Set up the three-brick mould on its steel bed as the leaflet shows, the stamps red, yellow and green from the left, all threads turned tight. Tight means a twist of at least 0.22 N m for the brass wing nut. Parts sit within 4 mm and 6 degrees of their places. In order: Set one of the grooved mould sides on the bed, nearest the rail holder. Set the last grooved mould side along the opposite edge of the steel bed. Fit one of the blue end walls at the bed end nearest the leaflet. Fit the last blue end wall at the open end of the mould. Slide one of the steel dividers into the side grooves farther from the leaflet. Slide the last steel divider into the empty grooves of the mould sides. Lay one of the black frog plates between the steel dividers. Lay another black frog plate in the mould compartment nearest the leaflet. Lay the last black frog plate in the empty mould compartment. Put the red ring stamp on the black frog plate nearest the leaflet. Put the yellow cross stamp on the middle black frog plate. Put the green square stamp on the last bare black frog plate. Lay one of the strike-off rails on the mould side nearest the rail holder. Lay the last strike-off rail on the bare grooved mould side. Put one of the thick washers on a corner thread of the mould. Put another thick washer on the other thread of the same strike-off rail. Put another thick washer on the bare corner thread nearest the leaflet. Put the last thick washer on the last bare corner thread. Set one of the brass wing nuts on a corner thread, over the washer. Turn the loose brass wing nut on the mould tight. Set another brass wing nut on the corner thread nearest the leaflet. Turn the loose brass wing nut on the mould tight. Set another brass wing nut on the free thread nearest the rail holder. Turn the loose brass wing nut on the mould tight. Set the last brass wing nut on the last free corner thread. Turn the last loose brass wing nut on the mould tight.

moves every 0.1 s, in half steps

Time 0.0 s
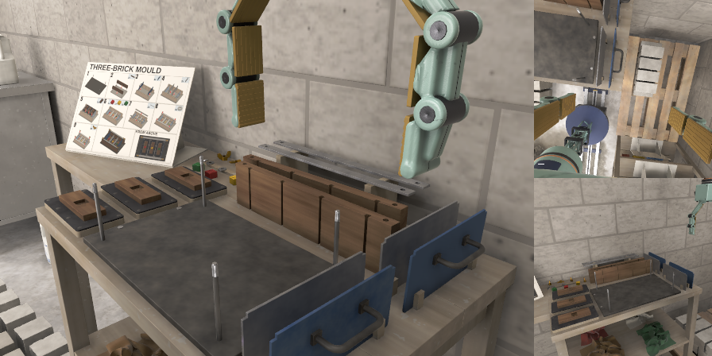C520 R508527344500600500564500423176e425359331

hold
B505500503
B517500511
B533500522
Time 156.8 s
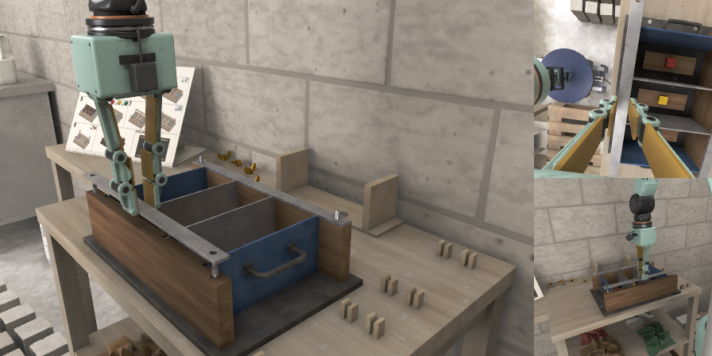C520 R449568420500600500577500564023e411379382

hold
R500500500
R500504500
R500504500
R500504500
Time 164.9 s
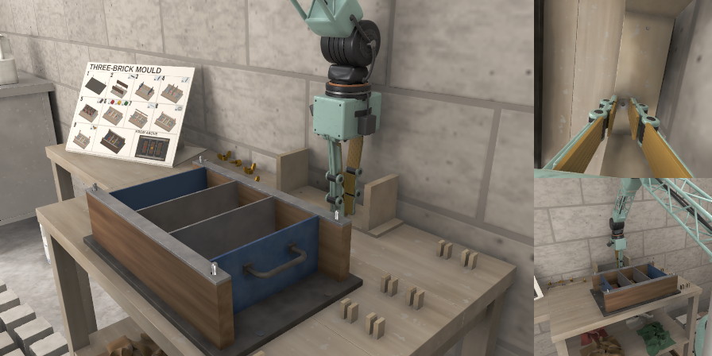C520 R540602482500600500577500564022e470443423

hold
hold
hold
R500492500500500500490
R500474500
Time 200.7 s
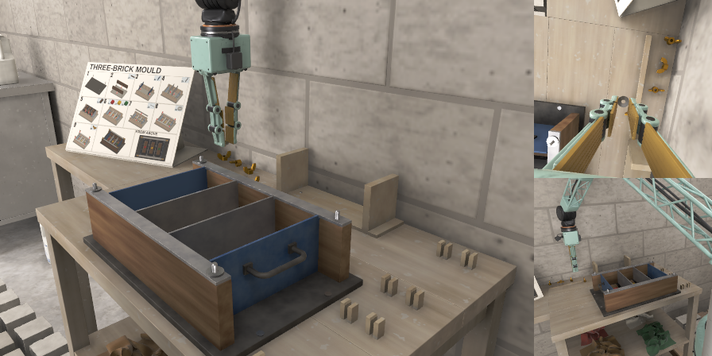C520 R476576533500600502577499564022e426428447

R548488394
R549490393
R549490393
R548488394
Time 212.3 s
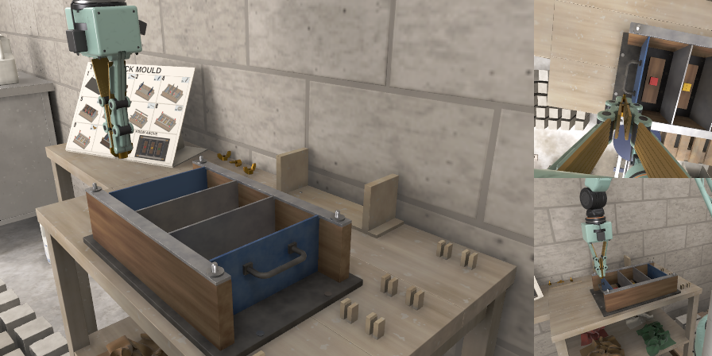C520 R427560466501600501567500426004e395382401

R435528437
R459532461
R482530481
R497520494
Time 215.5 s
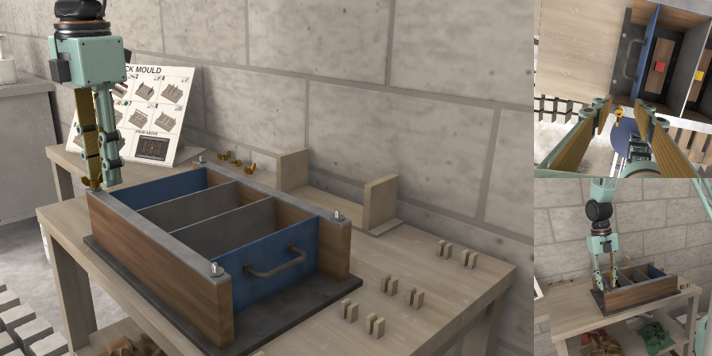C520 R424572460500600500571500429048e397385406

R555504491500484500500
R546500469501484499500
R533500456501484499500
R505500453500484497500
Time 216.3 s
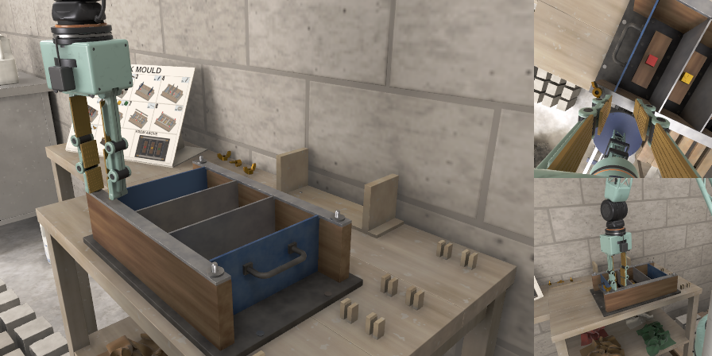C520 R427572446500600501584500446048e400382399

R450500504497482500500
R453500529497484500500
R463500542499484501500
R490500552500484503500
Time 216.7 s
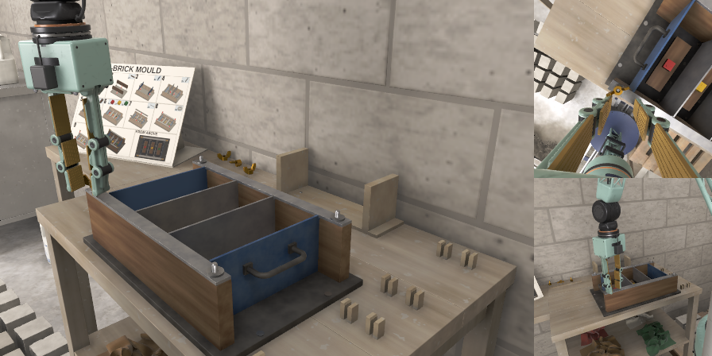C520 R418572450501600500590499457048e395382402

R515500555500484503500
R526500561500484503500
R526502561501484501500
R538502541503486500500
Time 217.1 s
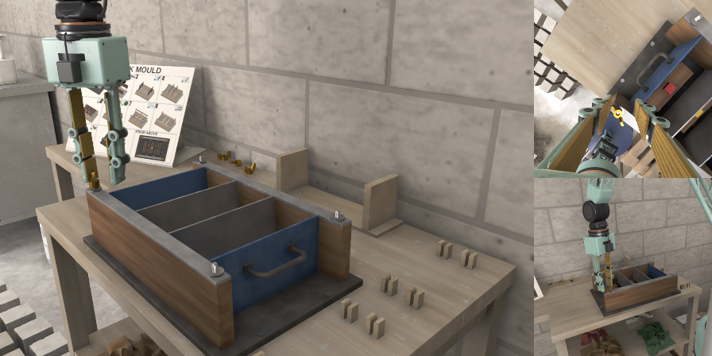C520 R421572462500600498595500468048e397386408

R551500515503486500500
R555500491503484500500
R547500476503484500500
R523500461503484497500
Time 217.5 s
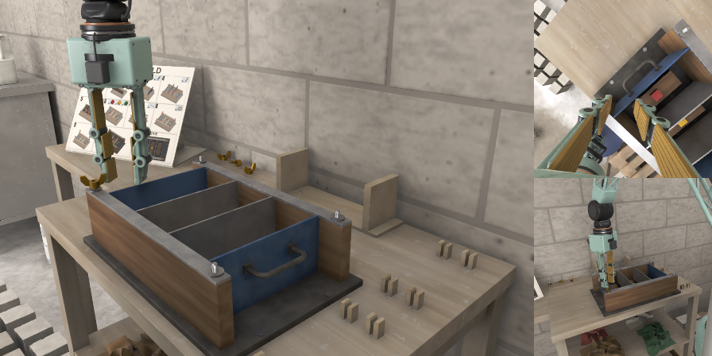C520 R432572461499600500598501480049e403387408

R500500449500484497500
R489498443500484497500
R489500443499484499500
R473500459499484499500
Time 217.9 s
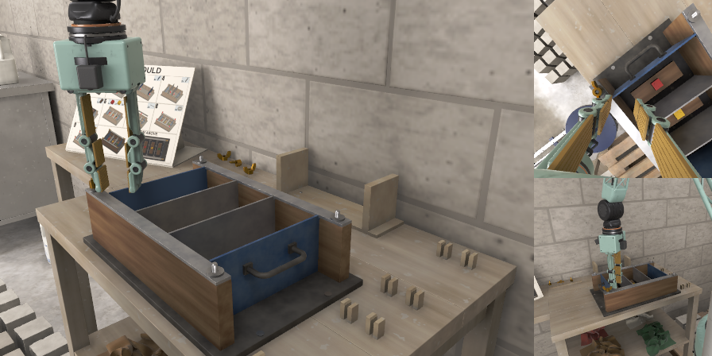C520 R430572450500600501600500491048e403384402

R455500483497484500500
R445500507497484500500
R447500521499484501500
R467500541499484501500
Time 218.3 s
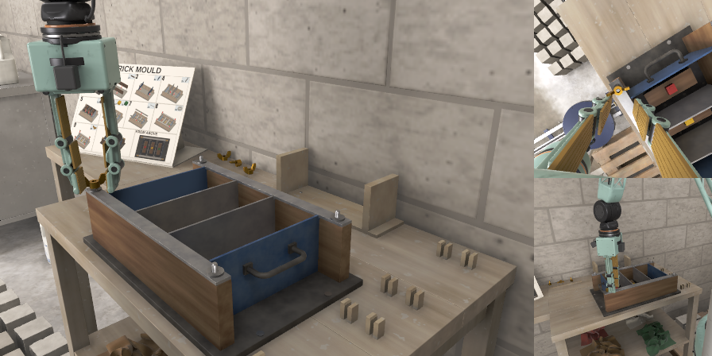C520 R420572451501600500600499502048e397382402

R488500556499484501500
R498502566500484503500
R498502566500484503500
R517500554501484501500
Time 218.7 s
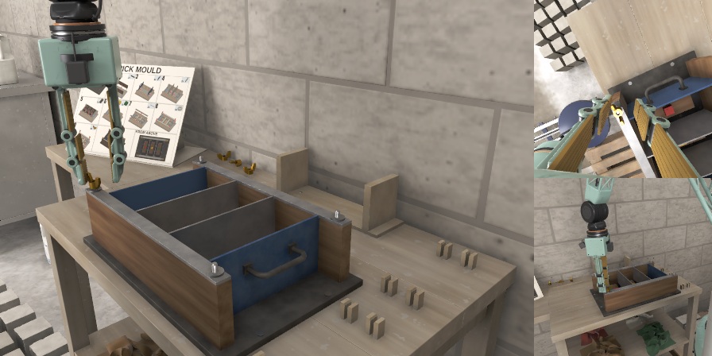C520 R419572464500600498599500514049e395386409

R538500539503484500500
R554500517504484501500
R554500500503484500500
R538502476503484500500
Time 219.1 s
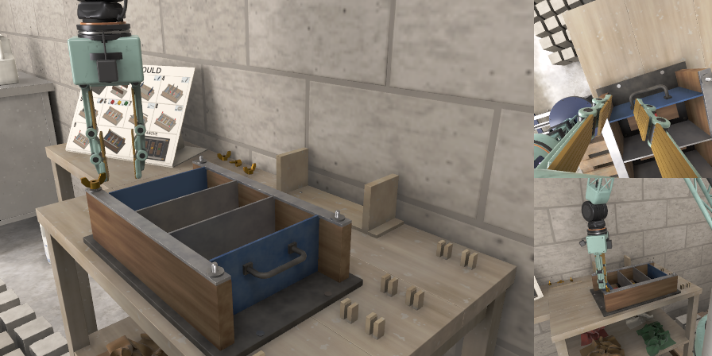C520 R428572467499600499597501524049e401388411

R520500455501484499500
R515500444501484499500
R515500444500484497500
R496500453499484499500
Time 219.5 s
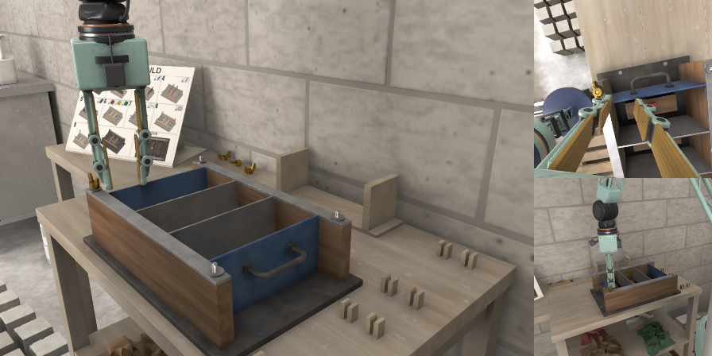C520 R432572456499600501593500537048e404386405

R469500463499484499500
R449500480499484499500
R443500494499484499500
R452500522497484500500
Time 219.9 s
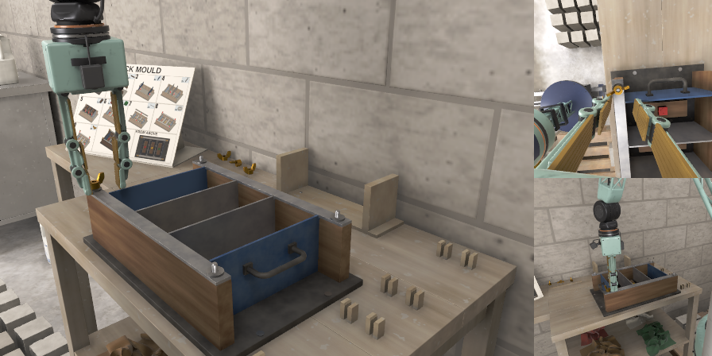C520 R424572452501600501589499546048e399383403

R464500546499484501500
R468500559497484503500
R467500558500484503500
R488500556501484501500
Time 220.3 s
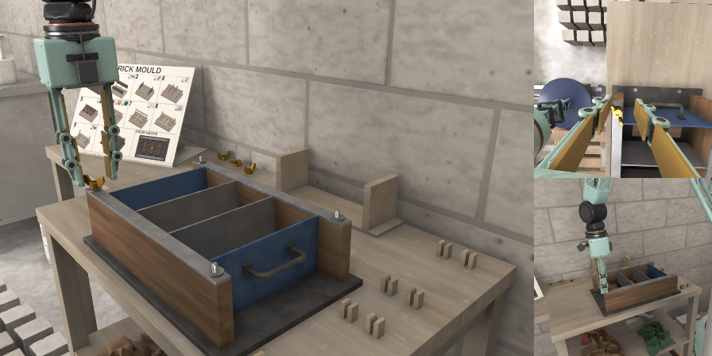C520 R416572464501600499582500557049e394385409

R517502548503484503500
R541502539503484503500
R549500524501484501500
R547500496503486500500
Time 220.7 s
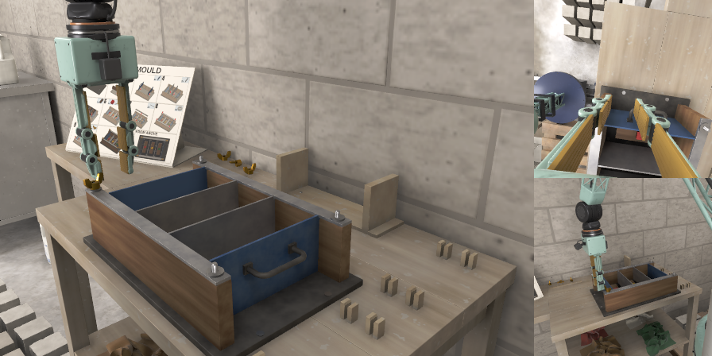C520 R424572471499600499575501566048e398389413

R538500471503486500500
R539500456501484499500
R537500458501484499500
R516502456500484497500
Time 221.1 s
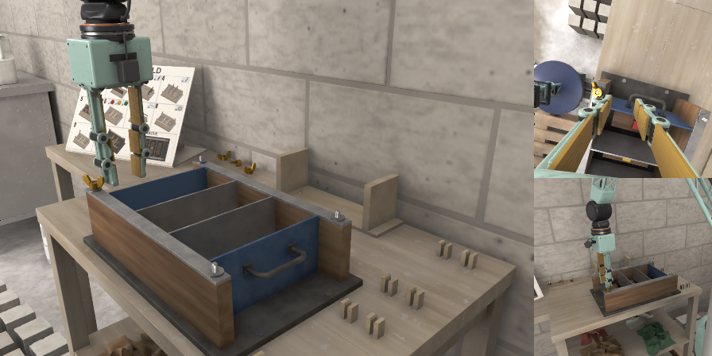C520 R431572463499600500567500574048e403387409

R489500452499484499500
R462500459499484499500
R451500470499484499500
R448500498499482499500
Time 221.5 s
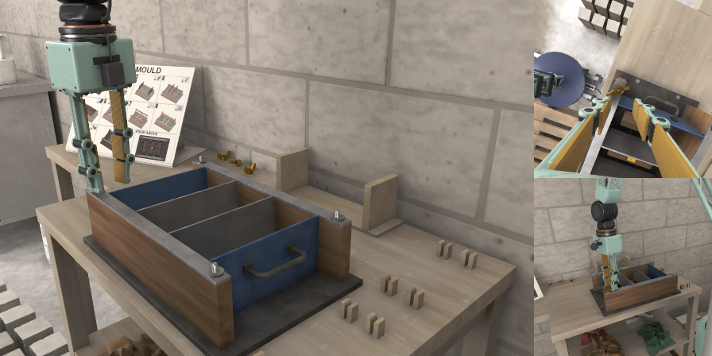C520 R425573456500600501559500580048e400385405

R452500522497484500500
R466502520
R480502500
R493500490
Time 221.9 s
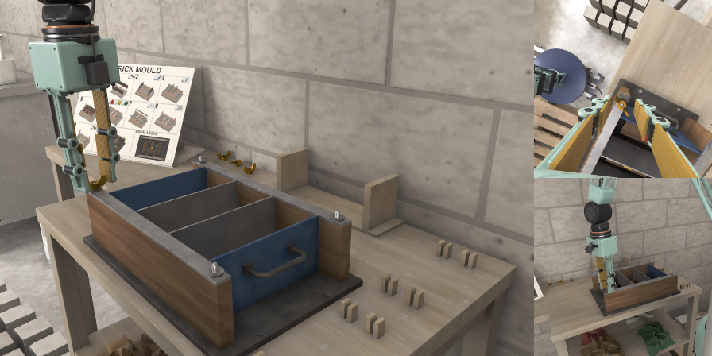C520 R418573458501600499553500584048e395385407

hold
R499500499501500501500
hold
R500500500
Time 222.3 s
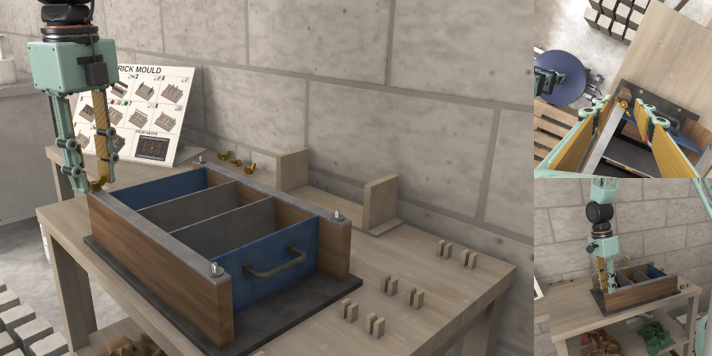C520 R418573457500600500553500585048e395384406

R501500501500500500460
R500500500500500500460
R500500500500500500460
R500500500500500500462
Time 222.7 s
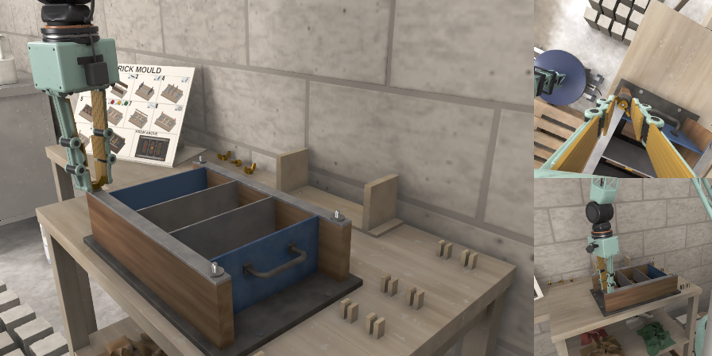C520 R418573457500600500553500585027e395384406

hold
hold
hold
hold
R500500500500504500500
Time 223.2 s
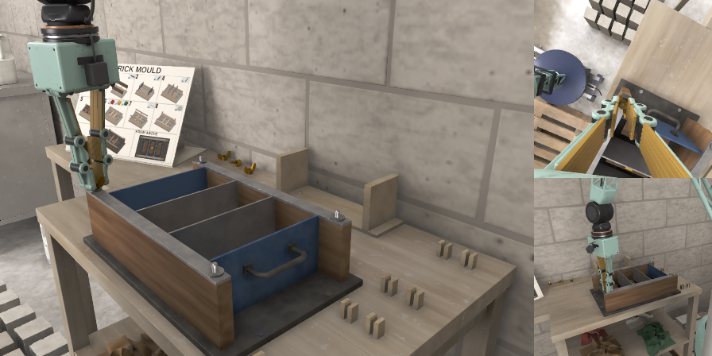C520 R418573457500600500553500585017e395384406

R500500500500530500500
R500500500500558500500
R500500500500574500500
R500500500500576500500
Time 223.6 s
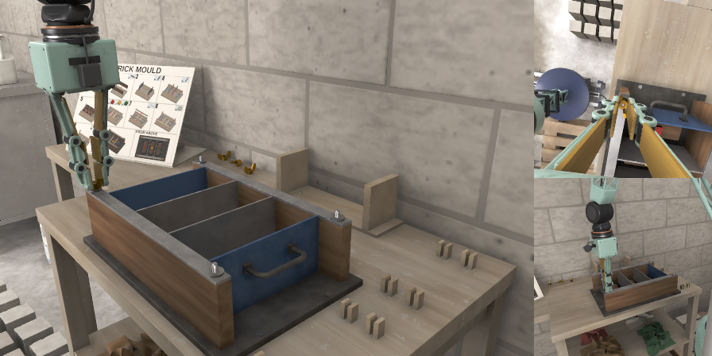C520 R418573457500600500579500562016e395384406

R500500500500578500500
R500500500500578500500
R501500501500576500500
R501500501500576500500
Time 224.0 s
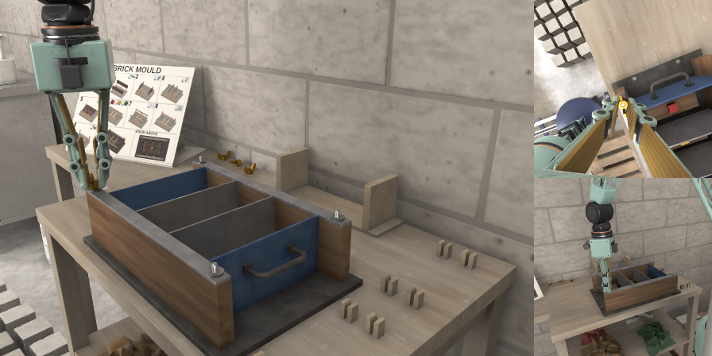C520 R418573457500600500599500511016e395384406

R501500501500576500500
R501500501500576500500
R501500501500576500500
R501500501500576500500
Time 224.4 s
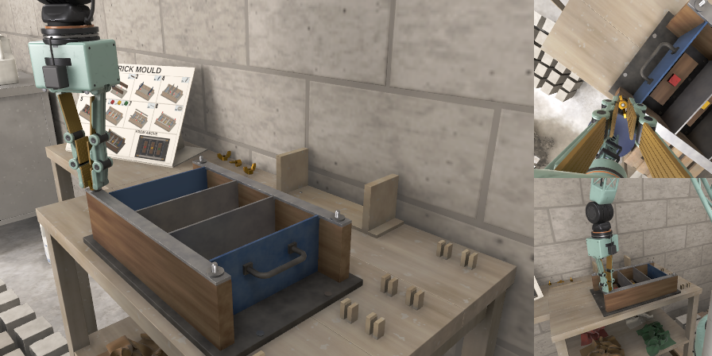C520 R418573457500600500591500458016e395384406

R501500501500578500500
R501500501500576500500
R501500501500576500500
R501500501500576500500
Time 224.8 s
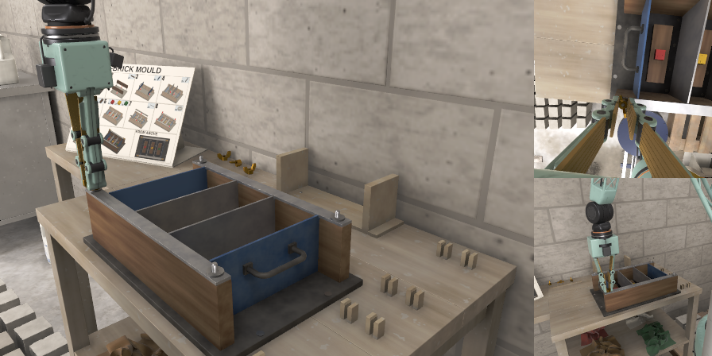C520 R418573457500600500561500421016e395384406

R501500501500576500500
R501500501500576500500
R501500501500578500500
R501500501500574500500
